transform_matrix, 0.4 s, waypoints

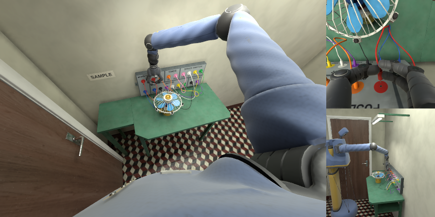R 901 -113 206, 8 0 -100, 3 100 1, 0, tips 0 -14 158, 15 4 160, -15 13 161. Base. Head -12 53. Camera 132 -21 851, 59 -13 -80, -22 -98 0
matrix: -0.996 0.035 0.084 0.901 0.035 0.999 0.004 -0.113 -0.083 0.007 -0.996 0.206; gripper: 0.000; thumb: 0.000 -0.014 0.158; index: 0.015 0.004 0.160; middle: -0.015 0.013 0.161
base: 0.000 0.000 0.000
head: -0.218 0.918

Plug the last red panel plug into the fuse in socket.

matrix: -0.991 0.054 0.118 0.910 0.055 0.998 0.003 -0.112 -0.118 0.010 -0.993 0.205; thumb: 0.000 -0.004 0.153; index: 0.015 -0.003 0.155; middle: -0.015 0.003 0.156
